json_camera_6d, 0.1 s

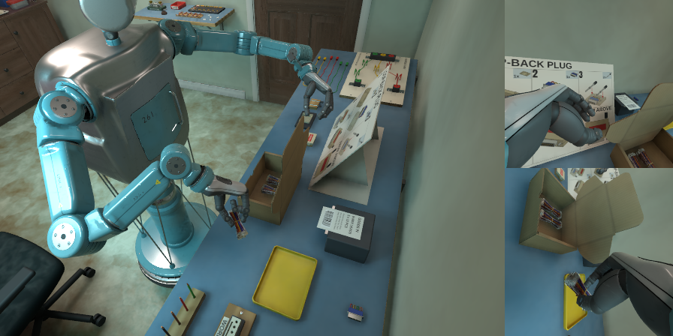R -36 131 768, 19 92 36, 95 -26 18, 8, tips 14 29 124, 16 60 125, 7 45 63. L 201 -178 985, -27 96 -3, -91 -24 32, 26, tips 15 -26 125, 21 -67 125, 4 -67 125. Base. Camera 783, -6 -70 -71
{"right": {"position": [-0.036, 0.131, 0.768], "rotation": [-0.256, -0.305, 0.917, 0.948, -0.264, 0.177], "gripper": 0.008, "thumb": [0.014, 0.029, 0.124], "index": [0.016, 0.060, 0.125], "middle": [0.007, 0.045, 0.063]}, "left": {"position": [0.201, -0.178, 0.985], "rotation": [-0.303, -0.111, -0.946, -0.915, -0.244, 0.322], "gripper": 0.026, "thumb": [0.015, -0.026, 0.125], "index": [0.021, -0.067, 0.125], "middle": [0.004, -0.067, 0.125]}, "base": [0.000, 0.000, 0.000]}

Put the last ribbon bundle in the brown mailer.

{"right": {"position": [-0.020, 0.098, 0.807], "rotation": [-0.513, -0.208, 0.833, 0.803, -0.460, 0.380], "gripper": 0.000, "thumb": [0.016, 0.040, 0.121], "index": [0.018, 0.049, 0.121], "middle": [0.007, 0.045, 0.063]}, "left": {"position": [0.201, -0.178, 0.985], "rotation": [-0.303, -0.111, -0.947, -0.915, -0.244, 0.321], "gripper": 0.026, "thumb": [0.015, -0.026, 0.125], "index": [0.021, -0.067, 0.126], "middle": [0.004, -0.067, 0.125]}, "base": [0.000, 0.000, 0.000]}
